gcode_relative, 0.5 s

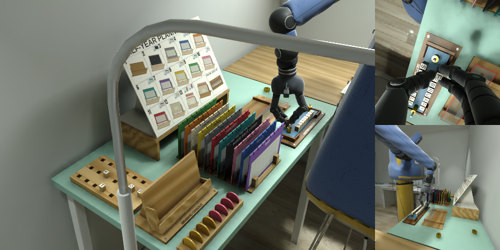R 484 -386 66, -13 -8 -99, 90 40 -15, 6, tips 0 -15 176, 15 12 177, -15 14 178. Base. Camera -74 765 856, 56 -61 -56, -74 -67 0

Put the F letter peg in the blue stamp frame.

G91 G1 X-0.5 Y-0.2 Z-9.3 A0.0 B0.0 C0.0 S0.0
